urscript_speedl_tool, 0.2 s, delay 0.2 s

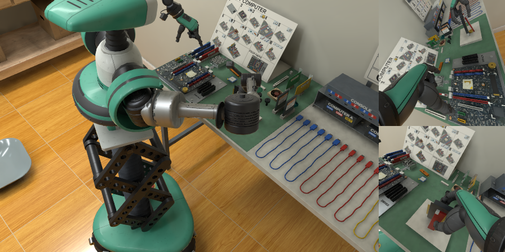R 209 988 1068, -30 94 15, 62 8 78, 44, tips 15 17 124, 24 76 126, 6 76 126, -10 40 66, -21 39 59. L -6 939 1389, 0 100 2, -95 0 31, 72, tips 15 12 123, 15 -106 123, 6 -43 75, -10 -40 66, -21 -39 60. Base. Camera 1964, -1 74 67, 100 1 0

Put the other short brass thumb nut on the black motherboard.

speedl(in_tool([0.007, -0.006, -0.027, 0.00, 0.00, 0.00]), a=5) # right
rq_move(138) # right
set_thumb([0.000, 0.000, 0.000]) # right
set_index([0.000, 0.000, 0.000]) # right
set_middle([0.000, 0.000, 0.000]) # right
set_ring([0.000, 0.000, 0.000]) # right
set_little([0.000, 0.000, 0.000]) # right
speedl(in_tool([0.000, 0.000, 0.000, 0.00, 0.00, 0.00]), a=5) # left
rq_move(142) # left
set_thumb([0.000, -0.023, -0.002]) # left
set_index([0.000, 0.035, -0.001]) # left
set_middle([0.000, 0.000, 0.000]) # left
set_ring([0.000, 0.000, 0.000]) # left
set_little([0.000, 0.000, 0.000]) # left
set_base([0.000, 0.000, 0.00])
